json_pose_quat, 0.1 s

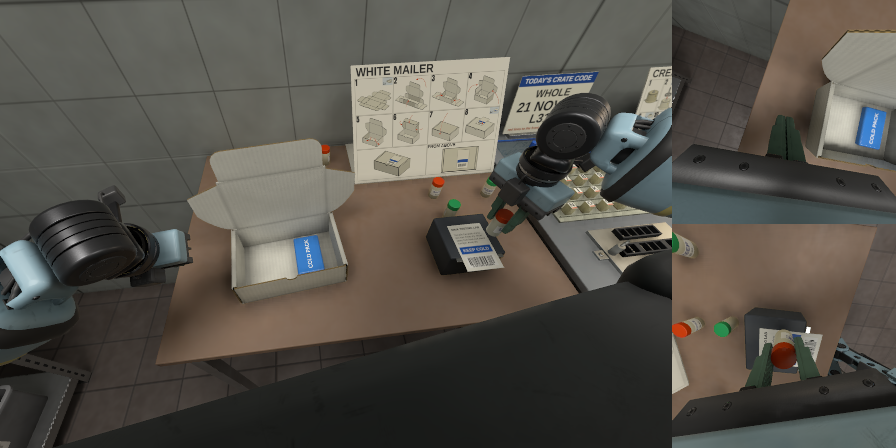R 402 -424 940, 1 0 -100, -98 -20 -1, 28. L 477 191 933, 44 -2 -90, -2 -100 2, 0. Base. Head -15 52. Camera 153 -19 1370, 60 -16 -79, -26 -97 0
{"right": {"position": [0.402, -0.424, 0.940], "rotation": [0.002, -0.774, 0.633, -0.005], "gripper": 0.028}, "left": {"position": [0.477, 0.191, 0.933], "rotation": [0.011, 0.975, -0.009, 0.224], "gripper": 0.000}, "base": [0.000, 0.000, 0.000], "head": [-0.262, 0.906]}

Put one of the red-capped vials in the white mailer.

{"right": {"position": [0.412, -0.370, 0.940], "rotation": [0.001, -0.765, 0.644, -0.003], "gripper": 0.020}, "left": {"gripper": 0.005}}
